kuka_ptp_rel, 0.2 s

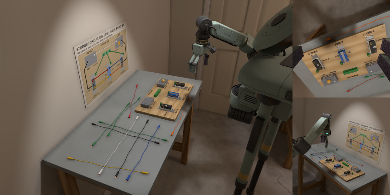R joints 79 114 -48 111 -48 114 -129, 532 -77 271, 0 0 -100, 0 100 0, 120. Torso joints 618. Base. Camera -86 939 823, 61 -59 -54, -71 -71 -2

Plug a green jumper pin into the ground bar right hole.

PTP_REL {A1 -0.04, A2 0.06, A3 0.00, A4 0.02, A5 0.03, A6 -0.03, A7 0.06}
GRIP(120.0)
SET_base({forward -6.8, left 38.1, turn_left -1.78})
